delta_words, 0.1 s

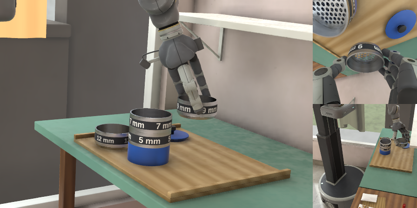R 123 276 1324, 42 91 -1, 2 0 100, 97, tips 0 -60 176, 30 54 178, 0 60 178, -30 54 178. Camera 427, 2 22 98, 100 -7 0

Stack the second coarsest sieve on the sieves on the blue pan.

R left 26 up 35 near 18 tipaway 0 close 15t500513500i500497500m500487500r500495500
